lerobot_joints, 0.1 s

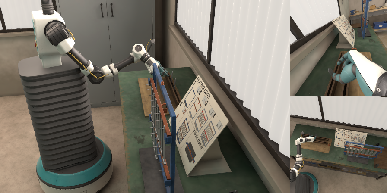R joints 31 -3 83 -53 -79 120, 601 -352 926, 71 -23 -66, -30 -95 1, 19, tips 15 23 125, 15 70 125, 7 43 74, -10 40 66, -22 39 60. Torso joints 315. Base. Camera -112 -1802 1681, 32 81 -49, 92 -38 -3
{"j1.pos": 30.6, "j2.pos": -2.6, "j3.pos": 82.7, "j4.pos": -53.5, "j5.pos": -79.1, "j6.pos": 120.1, "grip.pos": 19, "thumb_x.pos": 15.0, "thumb_y.pos": 23.1, "thumb_z.pos": 124.7, "index_x.pos": 15.2, "index_y.pos": 70.3, "index_z.pos": 125.1, "middle_x.pos": 6.6, "middle_y.pos": 43.1, "middle_z.pos": 73.7, "ring_x.pos": -9.5, "ring_y.pos": 40.0, "ring_z.pos": 66.0, "little_x.pos": -21.5, "little_y.pos": 39.2, "little_z.pos": 59.8, "t1.pos": 314.6, "forward.pos": 0.0, "left.pos": 0.0, "turn_left.pos": 0.0}

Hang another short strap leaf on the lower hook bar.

{"j1.pos": 30.8, "j2.pos": -1.3, "j3.pos": 75.5, "j4.pos": -53.5, "j5.pos": -74.8, "j6.pos": 125.7, "grip.pos": 24, "thumb_x.pos": 15.4, "thumb_y.pos": 20.4, "thumb_z.pos": 124.6, "index_x.pos": 15.2, "index_y.pos": 73.0, "index_z.pos": 125.1, "middle_x.pos": 5.7, "middle_y.pos": 43.3, "middle_z.pos": 73.7, "ring_x.pos": -9.6, "ring_y.pos": 39.9, "ring_z.pos": 66.0, "little_x.pos": -21.4, "little_y.pos": 39.2, "little_z.pos": 59.8, "t1.pos": 314.5, "forward.pos": 0.0, "left.pos": 0.1, "turn_left.pos": 0.0}
